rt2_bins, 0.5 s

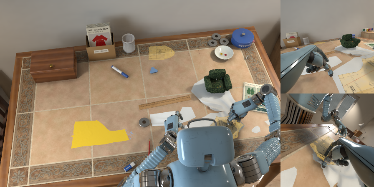R 469 -325 18, -10 2 -100, -15 99 4, 10, tips 17 65 127, 22 113 128, 7 69 82, -9 63 71, -21 61 62. L 477 -29 57, 8 -54 -84, -99 0 -10, 20, tips 17 -58 128, 16 -121 127, 7 -69 82, -9 -63 72, -20 -61 63. Camera -344 242 1575, 57 -4 -82, -12 -99 -4

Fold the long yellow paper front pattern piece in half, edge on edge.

0 128 111 139 150 132 131 225 128 129 128 129 127 128 128 128 128 128 128 128 128 128 128 128 128 128 128 128 128 207 128 128 128 128 128 128 128 128 128 128 128 128 128 128 128
